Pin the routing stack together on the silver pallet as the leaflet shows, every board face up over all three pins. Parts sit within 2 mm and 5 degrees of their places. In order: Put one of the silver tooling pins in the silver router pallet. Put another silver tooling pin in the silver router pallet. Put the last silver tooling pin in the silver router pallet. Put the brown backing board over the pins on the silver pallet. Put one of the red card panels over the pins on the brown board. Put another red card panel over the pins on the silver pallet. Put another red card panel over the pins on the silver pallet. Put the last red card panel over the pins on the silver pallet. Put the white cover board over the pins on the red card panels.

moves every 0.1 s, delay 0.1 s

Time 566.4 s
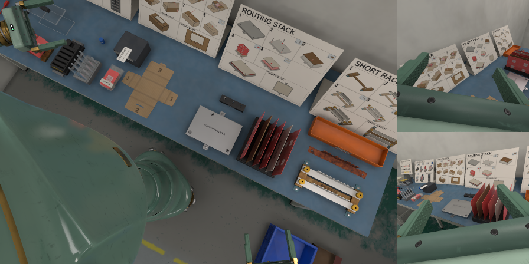C579 R549694215490506599600500510110e500643163 L396665366595506530527528408110e339589347

hold
B500499501
B499495502
B499490505
B498486507
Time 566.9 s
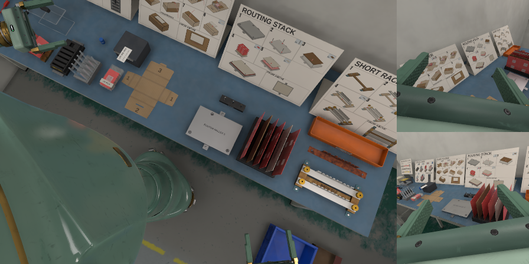C579 R550694215490506599599500510110e501643162 L396665365595506531528528408110e340589345

B497481510
B497476512
B497472514
B496469516
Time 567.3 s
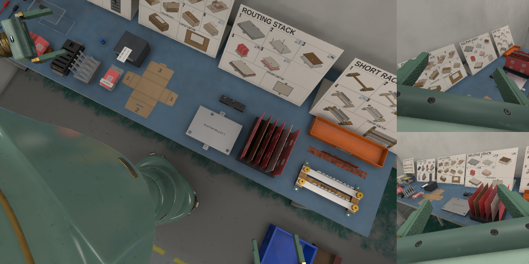C579 R556694211487506599599500514110e509643157 L397665356594506534531528409110e342589334

B495465518
B495461520
B495458521
B494456522
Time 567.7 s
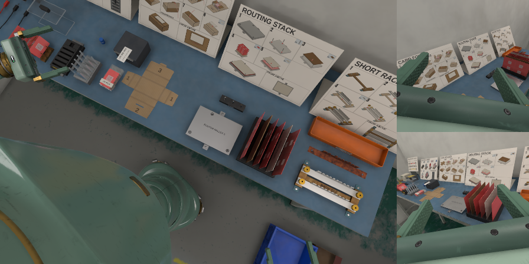C579 R566694205481506598598500519110e523643148 L400665340592506539536528411110e345589316

B494454523
B494452524
B494451525
B494451525
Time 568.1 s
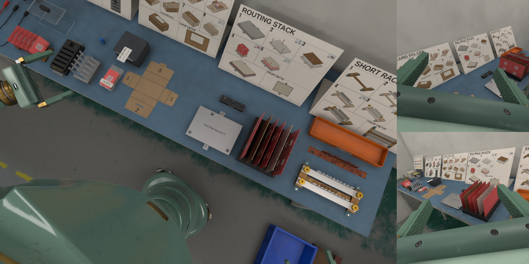C579 R580694198474506596597500526110e540643139 L404665322589506545542528414110e352589293

B494451525
B494452524
B494453524
B495454523
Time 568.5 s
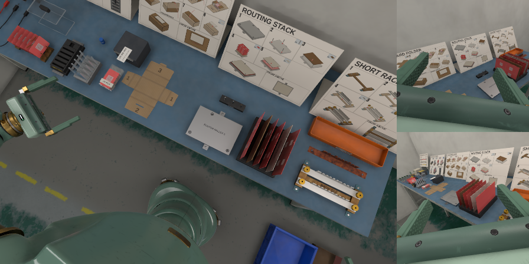C579 R594694192467506594594500533110e559643130 L410665303585506552548528417110e360589271

B495456522
B495459521
B495462519
B495465518
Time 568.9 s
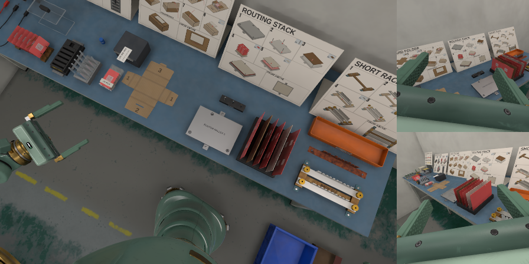C579 R607694188462506592592500539110e576643124 L417665287582506557553529420110e368589253

B496469516
B496473514
B497478511
B498482509
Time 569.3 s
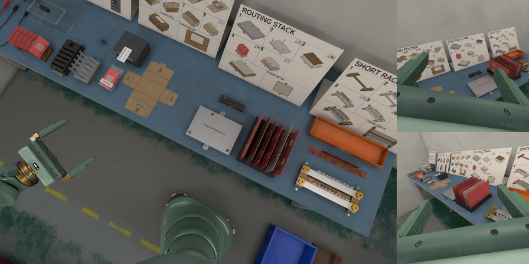C579 R616694186458506590591500542110e587643121 L421665277580506560556529422110e374589240

B498487507
B499492504
hold
hold
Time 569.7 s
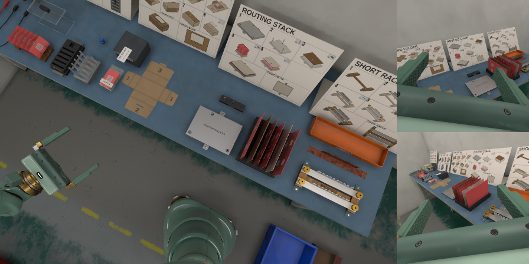C579 R619694185457506590590500544110e591643120 L423665274579506561557529423110e376589236

hold
R500499501
R501499504501500500500
R501497512502501500500
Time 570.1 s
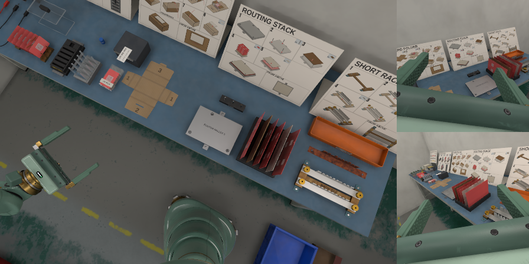C579 R618694186457506590590500543110e591643120 L423665274579506561557528423110e376589236

R500495523503502500500e500502507
R500492534504502500500e501503511
R500488543505503501500e502504515
R500484552506504502500e501504519
